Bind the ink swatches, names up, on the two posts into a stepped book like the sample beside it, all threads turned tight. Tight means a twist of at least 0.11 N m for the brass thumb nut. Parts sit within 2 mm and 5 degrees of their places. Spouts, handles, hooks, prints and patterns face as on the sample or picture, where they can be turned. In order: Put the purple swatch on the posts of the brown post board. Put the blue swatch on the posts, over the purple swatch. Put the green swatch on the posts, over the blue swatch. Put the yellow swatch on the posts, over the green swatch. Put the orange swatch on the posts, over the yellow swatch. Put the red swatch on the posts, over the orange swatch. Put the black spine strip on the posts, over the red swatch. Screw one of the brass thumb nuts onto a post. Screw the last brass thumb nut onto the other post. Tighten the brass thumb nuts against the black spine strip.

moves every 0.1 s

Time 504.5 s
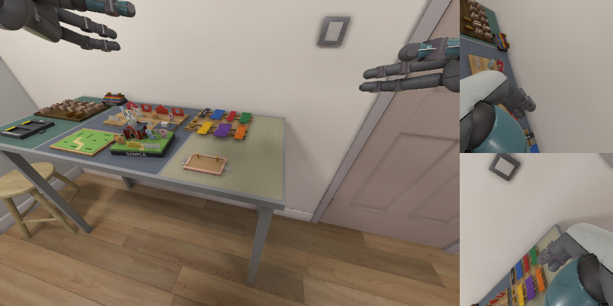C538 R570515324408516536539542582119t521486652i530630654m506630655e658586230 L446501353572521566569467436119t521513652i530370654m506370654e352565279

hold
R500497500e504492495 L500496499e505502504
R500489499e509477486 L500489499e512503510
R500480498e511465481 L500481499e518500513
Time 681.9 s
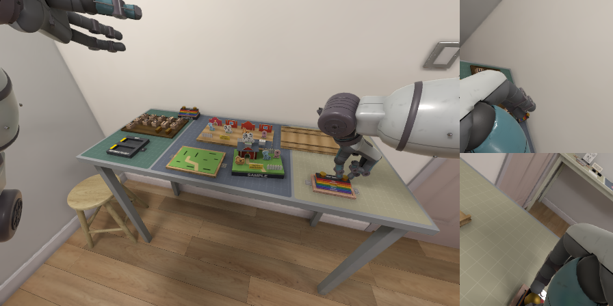C538 R601601347500600500600500491006t523539653i524576655m509554584e649520269 L447502357572520566569467435119t521514652i530370654m506370654e370581295

hold
hold
Rt500502500i500498500
Rt501500500i501500500
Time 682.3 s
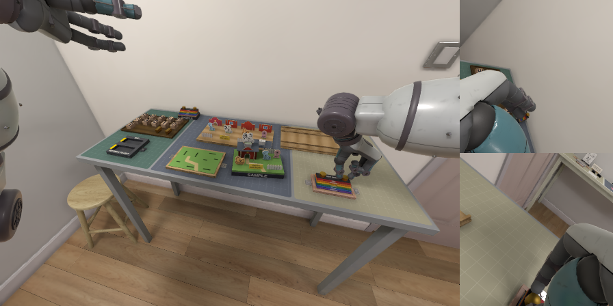C538 R601601347501600500600499492006t522539653i524576655m509554584e648520269 L447502357572520566569467435119t521514652i530370654m506370654e370581295

Rt500499500
Ri500501500
Rt500499500
Rt500498500i499502500
Rt500496500i499504500
Ri499505500m500500502
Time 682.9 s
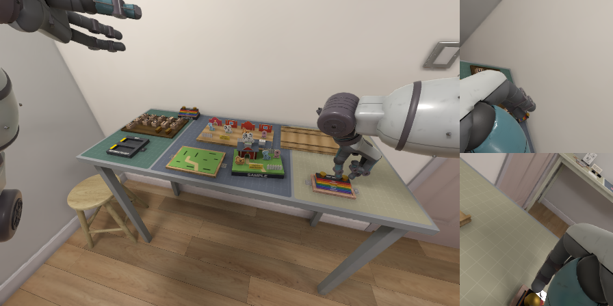C538 R601601347501600500600499492012t522535653i523580655m509554584e648520269 L447502357572520566569467435119t521514652i530370654m506370654e370581295

Rm500500503
Rt500499500m500501504
Rt499499500i500501500m500501504
Rm500500503
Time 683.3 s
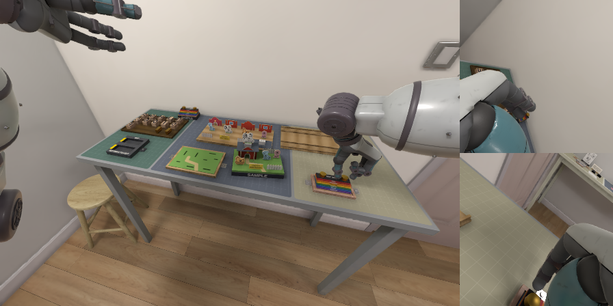C538 R601601347501600500600499492015t522533653i523583655m509555589e648520269 L447502357572520566569467435119t521514652i530370654m506370654e370581295

R500497500500495500500m500500503
R500492500500487501500
R500492500500474501500m500500502e513494479
R500496500500459501500m500500502e520496467
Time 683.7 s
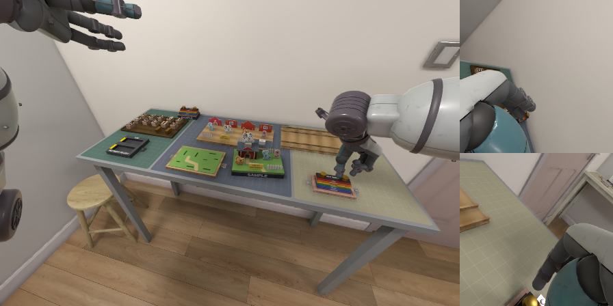C538 R601598347500600499598500521015t521533653i523583655m509555592e651518264 L447501357572520566569467435119t521514652i530370654m506370654e370581295

R500500500500450501500e526501456
R500500499501448501500
R501500499501449501500e528514446
R501501500501450502500
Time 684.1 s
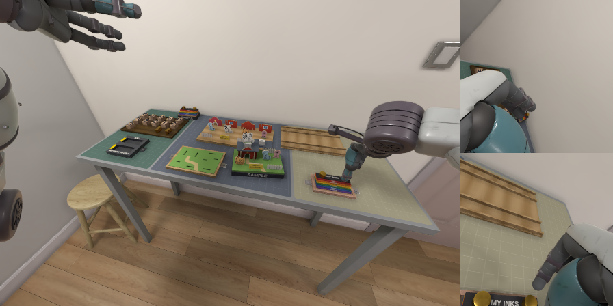C538 R601598347501600499556500583015t521533653i523583655m509555593e662521245 L447501357572520566569467435119t521514652i530370654m506370654e370581295

R500501500501453502500e518511454
R500501499501458502500
R500499500500461502500
R501500500500464502500
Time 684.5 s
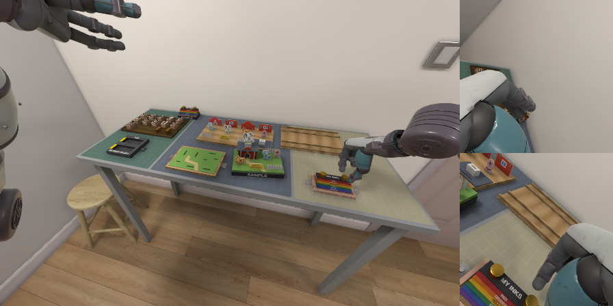C538 R601598347502600499496501600015t521533653i523583655m509555593e668525230 L447501357572520566569467435119t521514652i530370654m506370654e370581295

R501501500500467502500
R501501500500468502500e502502493
R500500501500469502500
R500499501500469502500
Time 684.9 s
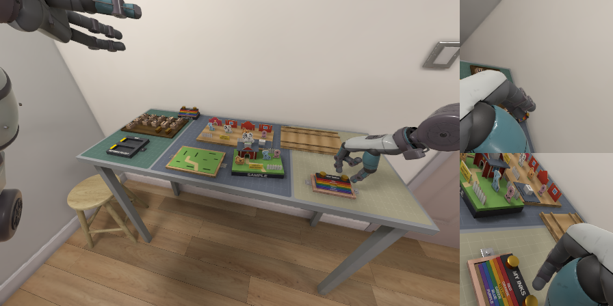C538 R601598347501600500451501587015t521533653i523583655m509555593e669526227 L447501357572520566569467435119t521514652i530370654m506370654e370581295

R500500501500469502500e500515508
R500500501500469501500e499519513
R501502500499466501500
R500501500499463501500
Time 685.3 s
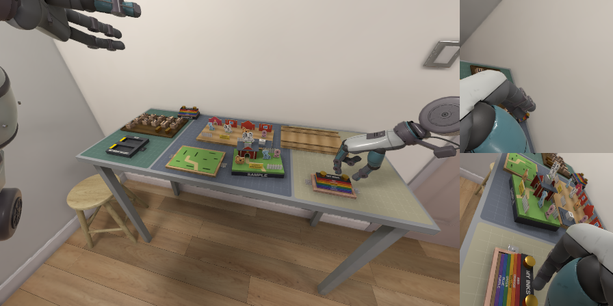C538 R601598347501600501415500553015t521533653i523583655m509555593e668532232 L447501357572521566569467436119t521514652i530370654m506370654e370580296

R499500500499460501500
R499500500499455500500e485503542
R500500500498450500500
R500500501498447500500e476499552
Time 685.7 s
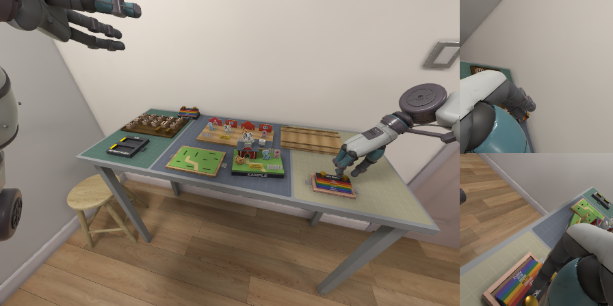C538 R601598347500600501401500485015t521533653i523583655m509555593e663534248 L447501357572521566569467436119t521514652i530370654m506370654e370580296

R499501501498447500500
R499499501498447500500e471492549
R500500500499447499500e471490545
R500499500499447498500e473492538
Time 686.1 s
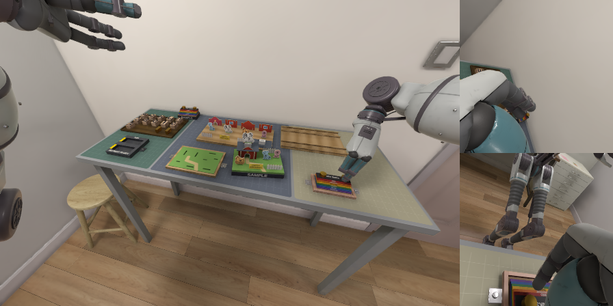C538 R601599347499600502442500419015t521533653i523583655m509555593e652532267 L447501357572521566569467436119t521514652i530370654m506370654e370580295

R499501499499451498500e477492530
R499504500499463498500e482489522
R500506500499477498500e487488515
R501506500499489498500e493493507
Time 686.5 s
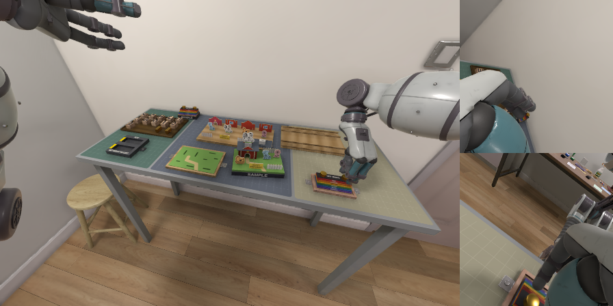C538 R601600347499600500486500401015t521533653i523583655m509555593e645528276 L447501357572520566569467436119t521514652i530370654m506370654e370580296

Re497496503
hold
hold
Rt500502500i500497500
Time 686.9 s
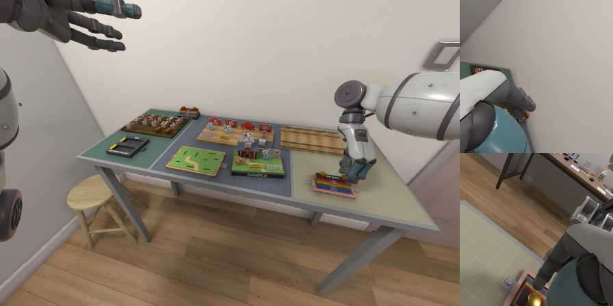C538 R601601347500600500487500401015t521533653i523583655m509555593e644528277 L447501357572520566569467435119t521514652i530370654m506370654e370581295

Rt500505500i500494500
Rt500509500i501494500
Rt500504500i501494500
Rt500504500i501495500
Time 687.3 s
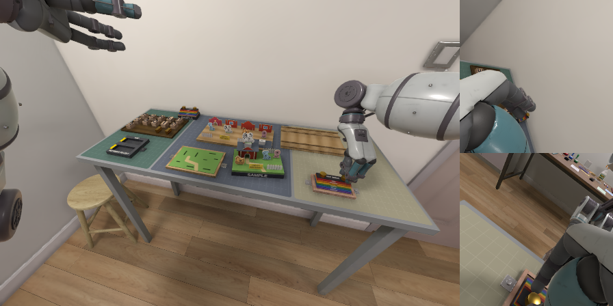C538 R601601347500600500487500401007t521539653i524577656m509555593e644528277 L447501357572520566569467435119t521514652i530370654m506370654e370581295

Rt500501499i500496499
R500500500500503500500t500504499i500496498m500500497
R500500500500515500500m500499496
R500501500500529500500t501506499i501495499e510502488
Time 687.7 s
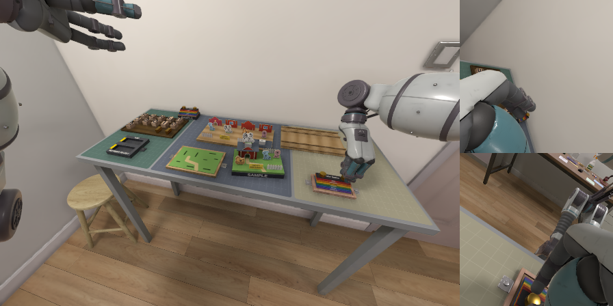C538 R601601347501600500472500404006t521539653i524576655m509554590e645528276 L447501357572520566569467435119t521514652i530370654m506370654e370581295

R501501499500542500500m500500496
R500500499501551500500e524506469
R501500499501555501500t501505499m500500497e528502460
R501500499501556501500
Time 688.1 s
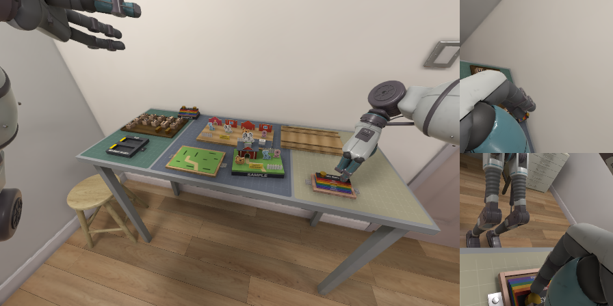C538 R601601347502600500413501450005t521539653i524576655m509554586e653529264 L447501357572520566569467435119t521514652i530370654m506370654e370581295

R500501500501556501500e529502449
R500501500501555501500m500500498
R500500499501551501500e523500451
R500501499501548501500
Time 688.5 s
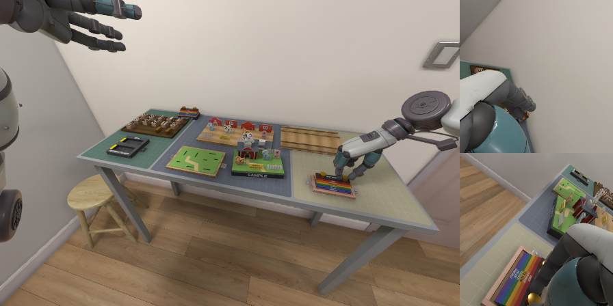C538 R601601347502600498404502527005t521539653i524576655m509554584e664530244 L447502358572520566569467435119t521514652i530370654m506370654e370581295

R500500500502542501500e513496461
R500500500502536501500
R499501500501534500500
R500501500501533500500e504493482
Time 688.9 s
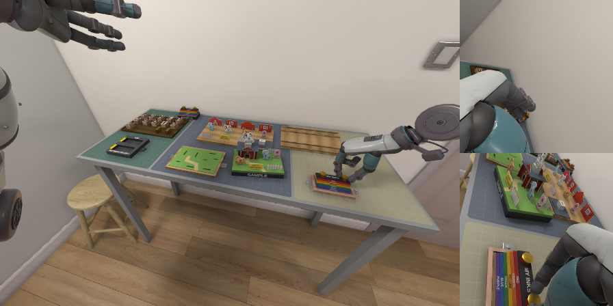C538 R601601347500600499432501574005t521539653i524576655m509554584e668528231 L447501357572520566569467435119t521514652i530370654m506370654e370581295

R500500499501531500500
R499500499501530499500
R499501500501530499500
R500501500501530499500
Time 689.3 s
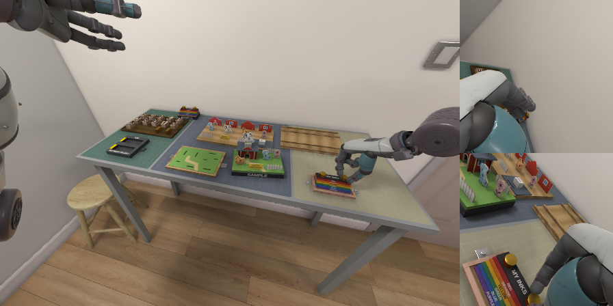C538 R601601347500600499472501596005t521539653i524576655m509554584e669525227 L447501357572520566569467435119t521514652i530370654m506370654e370581295

R500500500501532499500
R500500500501533499500
R500500501501535499500
R500500501500539498500e491492528
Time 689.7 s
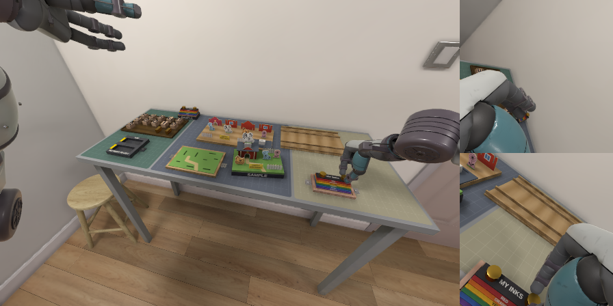C538 R601601347499600500523501597005t521539653i524576655m509554584e668525231 L447501357572520566569467435119t521514652i530370654m506370654e370581296

R500500500500543498500
R499500500500548498500e481486546
R499500500500552498500
R499499500499555498500e470489558
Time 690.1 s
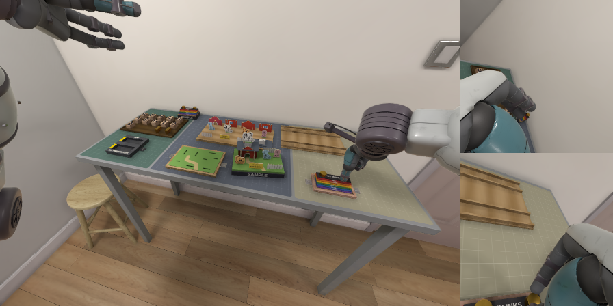C538 R601600347498600501582501557005t521539653i524576655m509554584e661520248 L447501357572521566569467436119t521514652i530370654m506370654e370580296

R500500500499555498500
R499500500499548498500e471495546
R499500499498538498500
R499499500498523498500
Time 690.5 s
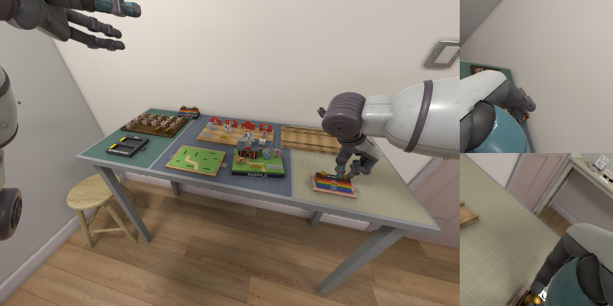C538 R601600347499600501600501495005t521539653i524576655m509554584e650518266 L447501357572521566569467436119t521514652i530370654m506370654e370580295

R500500500
hold
Rt502505499i500495499
hold
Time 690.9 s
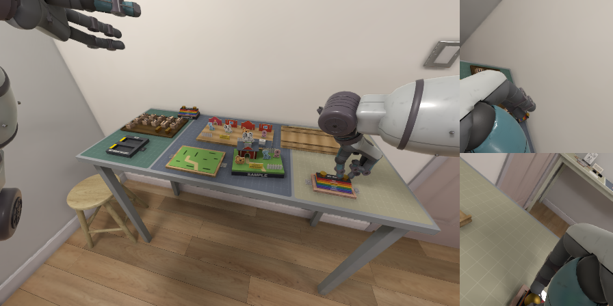C538 R601600347500600500600500492005t522539653i524576655m509554584e648519269 L447501357572520566569467435119t521514652i530370654m506370654e370580296

Rt501503499i500497499
Rt500501500i500499500
Rt499500500i501500500
Rt499499500i500501500
Rt500499500
Rt500499500i500501500
Rt500497500i500503500
Rt500494500i499507500m500500503
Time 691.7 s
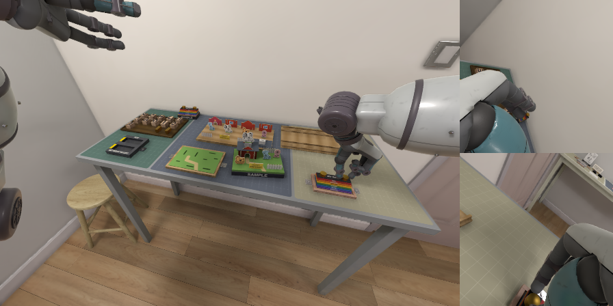C538 R601600347500600500600500492009t521537654i524578656m509554584e648519269 L447501357572520566569467435119t521514652i530370654m506370654e370580296

Rt500495500m500501504
Rt500498500i499503500m499501505
Ri500500499m499501504
hold
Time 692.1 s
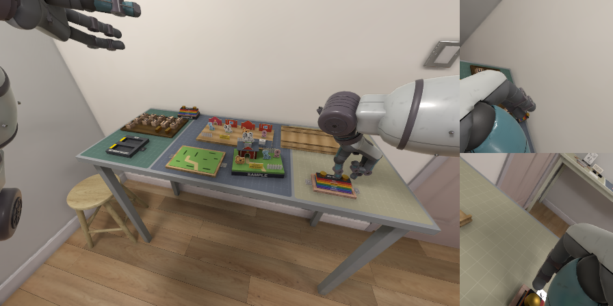C538 R601600347500600500600500492016t521533654i523583655m508555589e648519269 L447501357572520566569467435119t521514652i530370654m506370654e370580296

Rm500500503
hold
R500499500500499500500
R500495500500492500500m500500501
R500491500500482500500
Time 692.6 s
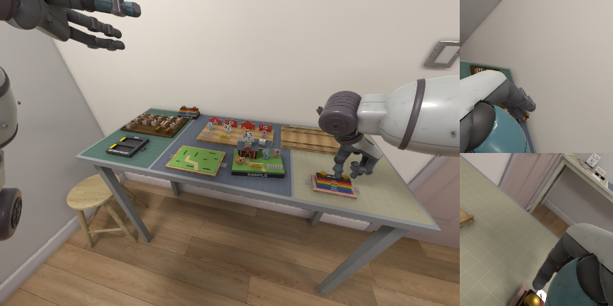C538 R601599347500600500600500497016t521533654i523583655m508555592e649518268 L447501357572520566569467435119t521514652i530370654m506370654e370580295

R500494500500466501500e517495473
R500498500500454501500e525499460
R501499499500448501500
R501501499500448501500e529509446
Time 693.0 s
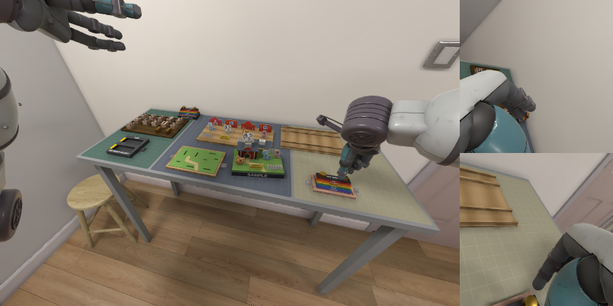C538 R601598347501600499583500556016t521533654i523583655m508555592e658519253 L447501357572520566569467435119t521514652i530370654m506370654e370581295

R501500500501449502500
R500500500501451502500e522513449
R500500500501456502500
R500500500501460502500
